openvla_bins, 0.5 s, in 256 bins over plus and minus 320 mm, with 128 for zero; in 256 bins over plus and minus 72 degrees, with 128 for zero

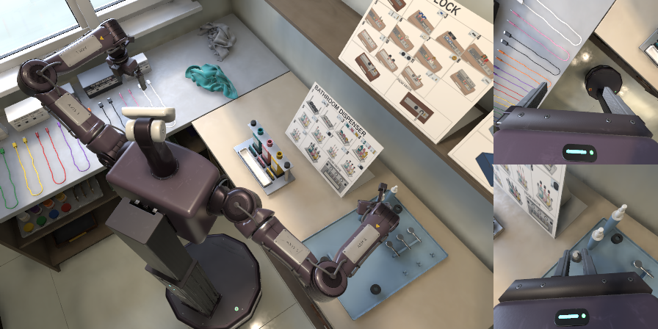R 465 152 1347, 15 -7 99, 98 12 -15, 22. L -459 -326 1411, 6 52 85, 89 35 -28, 110. Base. Camera 2190, -6 -51 -86

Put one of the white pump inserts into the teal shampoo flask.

128 125 123 128 128 128 0 128 128 128 128 128 128 255 128 128 128
